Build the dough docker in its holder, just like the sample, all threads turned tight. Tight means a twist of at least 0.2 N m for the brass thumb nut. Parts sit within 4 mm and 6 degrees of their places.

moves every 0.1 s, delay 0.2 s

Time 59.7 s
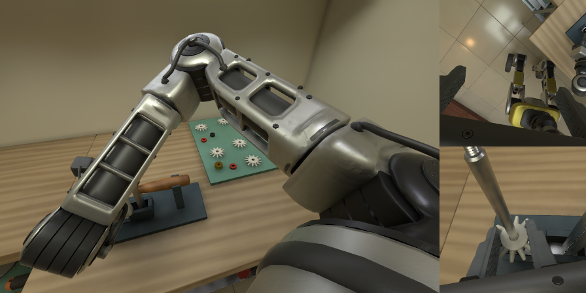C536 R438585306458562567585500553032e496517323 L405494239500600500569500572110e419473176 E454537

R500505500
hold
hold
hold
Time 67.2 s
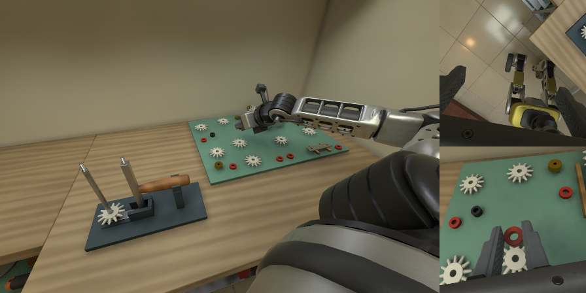C536 R519579387459562567586500551023e601541308 L405494239500600500569500572110e419473176 E454537

R456474460
R456475460500501500500
R456476460
R455476459500501500500e457468533
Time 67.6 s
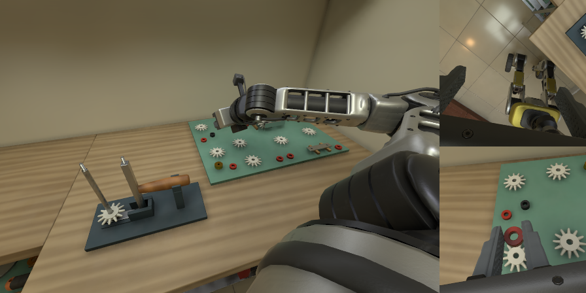C536 R501568370461562568587500550023e595536317 L405494239500600500569500572110e419473176 E454537

R456476458e449464531
R457476458500501500500e442462526
R456479457499501500500e435462520
R456479457500502500500e429461512
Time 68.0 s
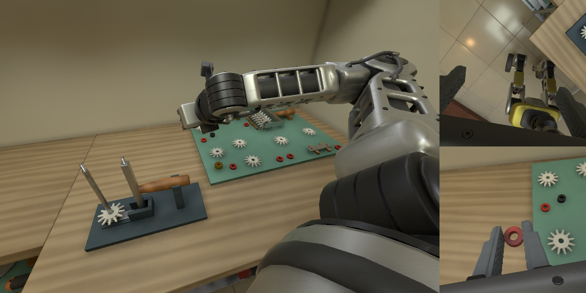C536 R482558352461561569587500549023e577524330 L405494239500600500569500572110e419473176 E454537

R457481455e427464503
R457483453e428469495
R457485452e430473488
R459489451e432478481
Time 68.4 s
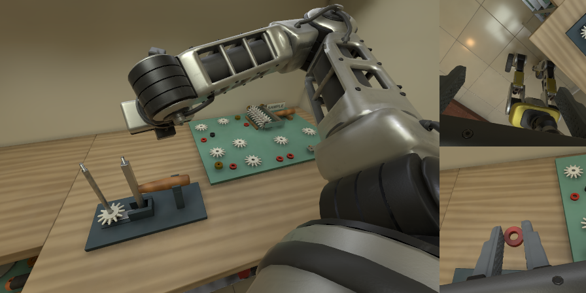C536 R464549334463561570588500547023e547508336 L405494239500600500569500572110e419473176 E454537

R462494450500500500500e435483475
R468501452e443488473
R476507457e455485470
R486509470e471488476
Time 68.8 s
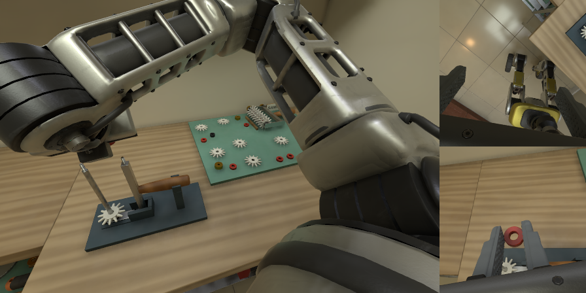C536 R447545313463562570589500547023e518498328 L405494239500600500569500572110e419473176 E454537

R493508482500500500500
R497505492
R499502497499500500500
hold
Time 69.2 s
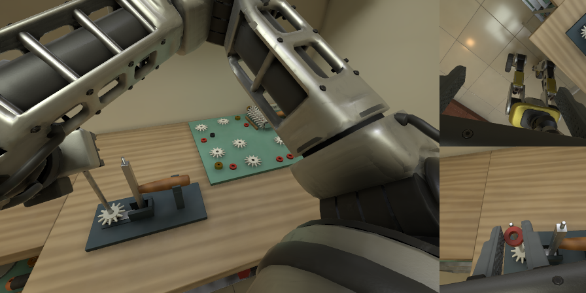C536 R442549301464561570589500546023e504494318 L405494239500600500569500572110e419473176 E454537

hold
R498500505
R495500510
R494501512
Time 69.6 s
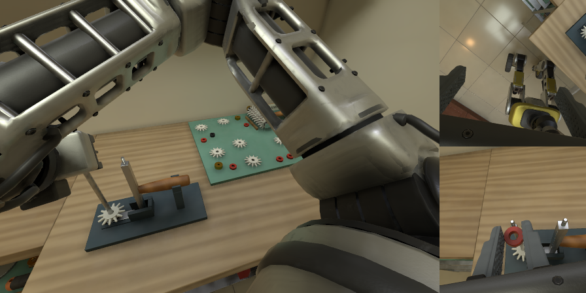C536 R442549301463562569589500546023e503494318 L405494239500600500569500572110e419473176 E454537

R494502512
R495502509
R497503505
R498506502
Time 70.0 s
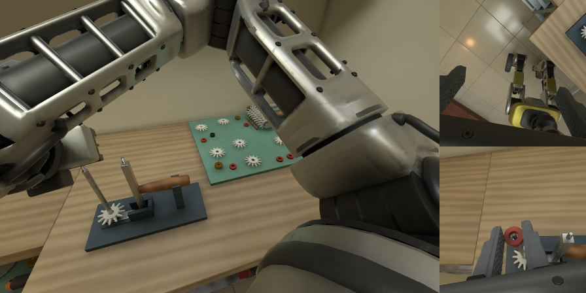C536 R439550306464562570589500546023e505496320 L405494239500600500569500572110e419473176 E454537

R499510501
R500513500
R500516500
R500521499
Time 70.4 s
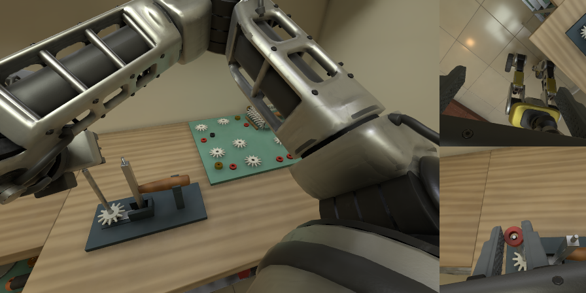C536 R438553307464562570589500546023e504497320 L405494239500600500569500572110e419473176 E454537

R500527499
R500536500e488515499
R500541500
R500543500
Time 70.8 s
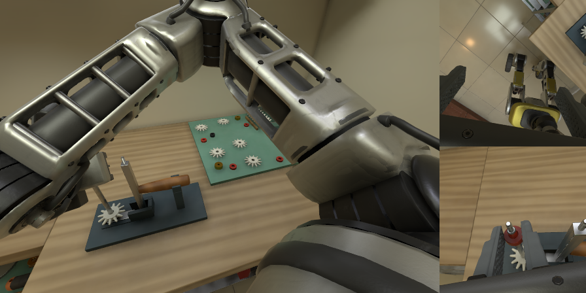C536 R438563306463562570589500546022e501502321 L405494239500600500569500572110e419473176 E454537

R500543500
R500539500
R500533500500500500500
R500523500
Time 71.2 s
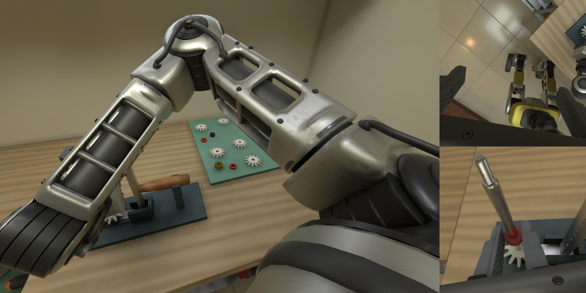C536 R438580306463562570589500546022e495511321 L405494239500600500569500572110e419473176 E454537

R500514500e494506496
R500506500e498501499
Re499500499
hold
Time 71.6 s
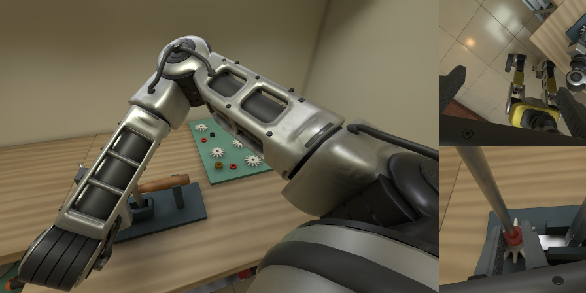C536 R438589306463561570589500547022e492517320 L405494239500600500569500572110e419473176 E454537

hold
R500500501500500500510
hold
hold
hold
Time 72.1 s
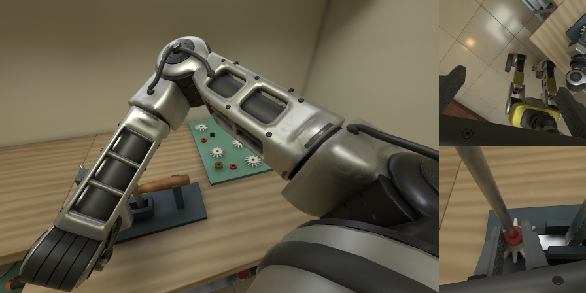C536 R438589306463562570588500547023e491517320 L405494239500600500569500572110e419473176 E454537

R500496499
R500490499
R502479496
R505466491
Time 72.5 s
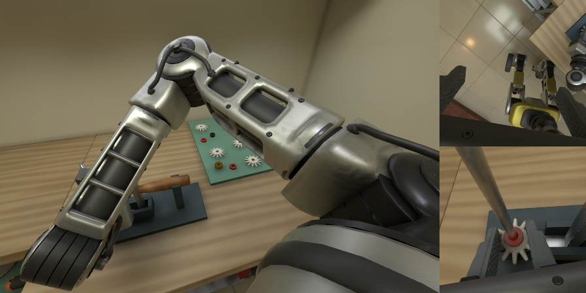C536 R438589306463562570589500547032e492517320 L405494239500600500569500572110e419473176 E454537

R507454486
R508445484e511467494
R504442492500501500522
R496444508
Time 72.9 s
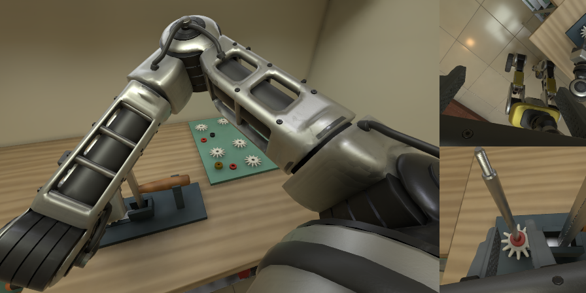C536 R440575303463562570588500547032e495509320 L405494239500600500569500572110e419473176 E454537

R494452528
R499462544
R513474551
R528486552e557501524
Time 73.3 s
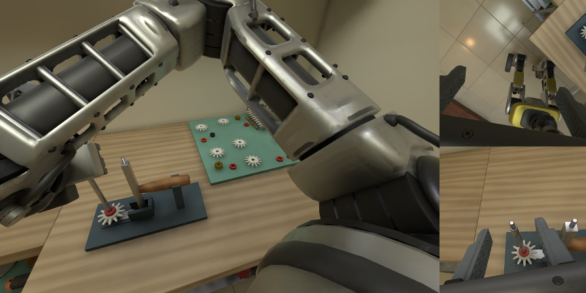C536 R440552306464562570589500546054e504498321 L405494239500600500569500572110e419473176 E454537

R540497548e562507522
R546504544e566514519
R549509540e567521514
R551512538e569526508
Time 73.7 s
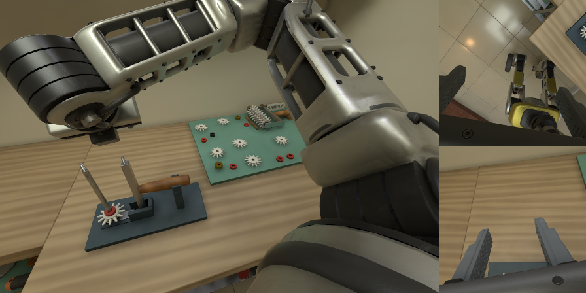C536 R450545327464562570589500546054e527498331 L405494239500600500569500572110e419473176 E454537

R552514536e569531501
R553516534
R554517532
R555518531
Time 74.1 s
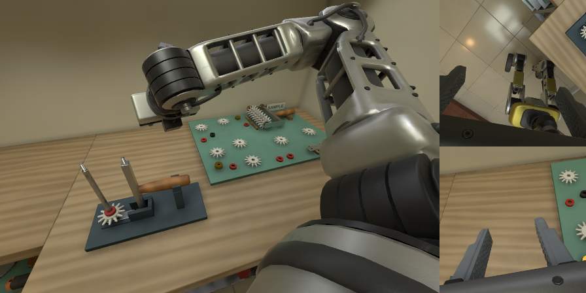C536 R471550344463562570589500546054e557509334 L405494239500600500569500572110e419473176 E454537

R555519530
R555520529
R555521529500501500500e545546453
R555521528e537543450
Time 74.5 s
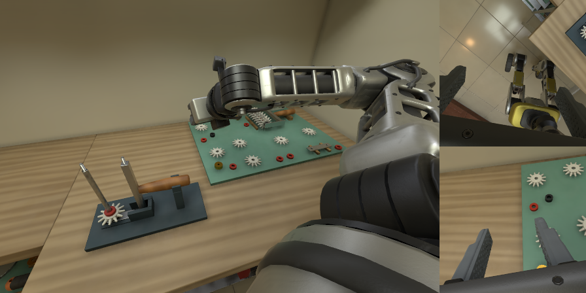C536 R494557357463562570589500546054e586529325 L405494239500600500569500572110e419473176 E454537

R554521527e528537451
R555522527e521528454
R556522526e516520458
R556522526e511514465
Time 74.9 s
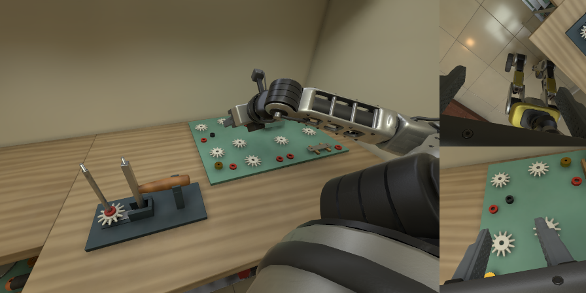C536 R517566369464562570589501546054e603547304 L405494239500600500569500572110e419473176 E454537

R555523525
R554522524
R548520521500501499500e504501486
R539516517e502502492
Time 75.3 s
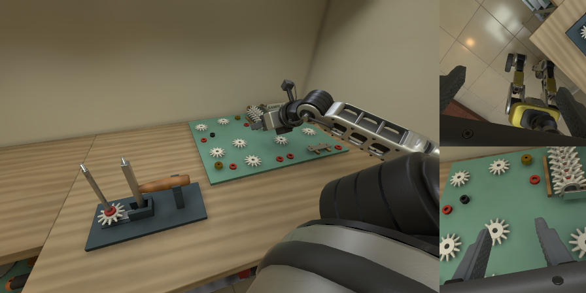C536 R541576380464562570589501546054e608554289 L405494239500600500569500572110e419473176 E454537

R531513514
R527511512
R519508508
R509504504
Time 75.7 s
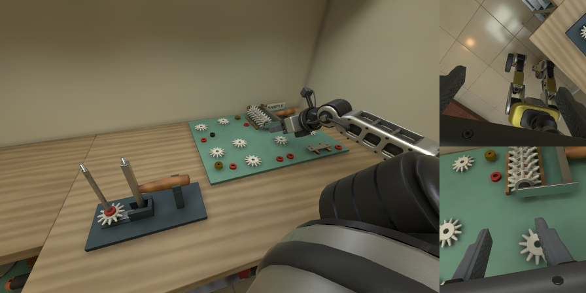C536 R558583388465562570589500545054e609553285 L405494239500600500569500572110e419473176 E454537

hold
hold
hold
hold
R499505500
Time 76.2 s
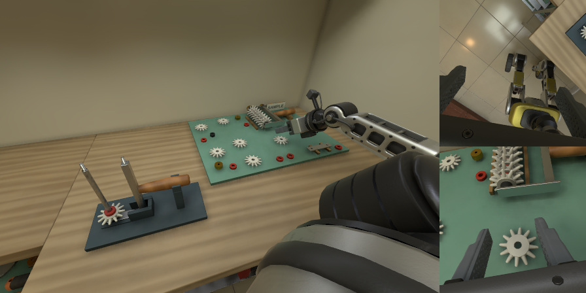C536 R563585390465562570589500545054e610553285 L405494239500600500569500572110e419473176 E454537

R499510500
R500516500e499506497
R500519500501500500500
R500518500
R500513500
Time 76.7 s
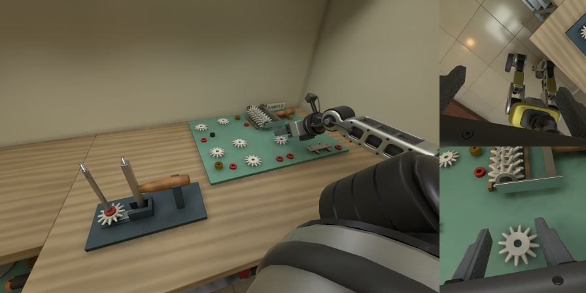C536 R563589390465562570589500545054e609554285 L405494239500600500569500572110e419473176 E454537

R500508500
R500504500
hold
hold
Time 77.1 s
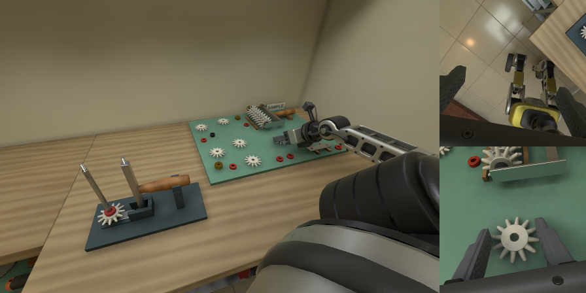C536 R563595390465561571589500545054e609555285 L405494239500600500569500572110e419473176 E454537

R500500500500500500473
hold
hold
hold
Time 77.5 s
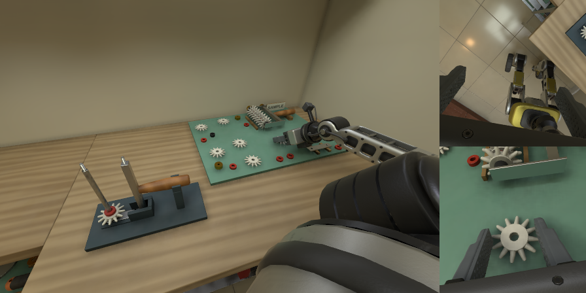C536 R563595390465561571589500545037e609555285 L405494239500600500569500572110e419473176 E454537

hold
R501500500500500500493
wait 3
R499493500
R497485498
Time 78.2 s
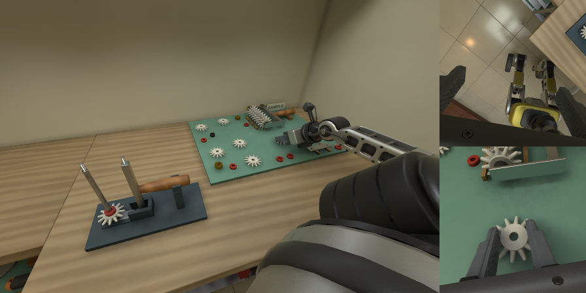C536 R563595390465561571589500545032e609555285 L405494239500600500569500572110e419473176 E454537

R487474494e501498499
R476466490e500499501
R463464485500499501500e500497504
R454466480e498496510
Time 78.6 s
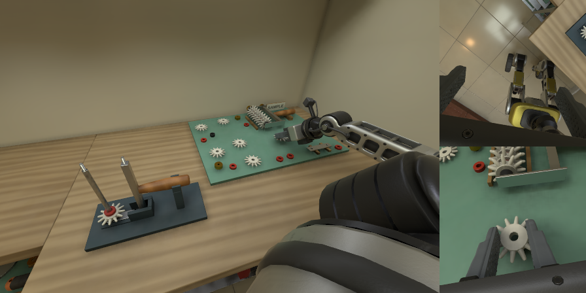C536 R561589389465561571589500545032e609554284 L405494239500600500569500572110e419473176 E454537

R448467477500499500500e496495517
R447467476500499500500e494493523
R447468474e491491529
R447469473500498500500e490486533
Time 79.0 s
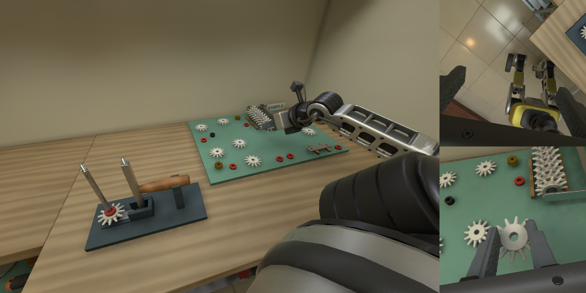C536 R543574381464561570589500546032e609553288 L405494239500600500569500572110e419473176 E454537

R447470472e484481540
R447472471
R447473470499499500500
R447475468499498500500
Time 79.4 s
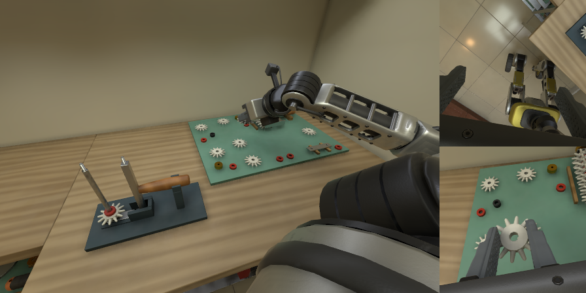C536 R520561370463561570588499547032e604547302 L405494239500600500569500572110e419473176 E454537

R447476466
R447478464500498501500
R447481462e443450534
R448484461500499500500
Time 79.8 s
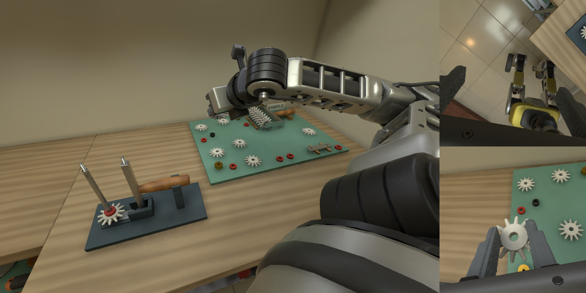C536 R498550356462562569587500549032e589532322 L405494239500600500569500572110e419473176 E454537

R450486459500499500500
R450490456e427457508
R452494453500499500500e425460499
R453498451500498500500e424468491
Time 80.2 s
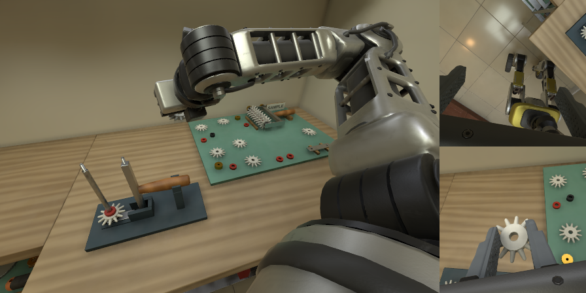C536 R476543339460561568586500550032e563511334 L405494239500600500569500572110e419473176 E454537

R456504449e425478486
R460509449e428485480
R466511452500499500500e437491477
R473512458e448496477
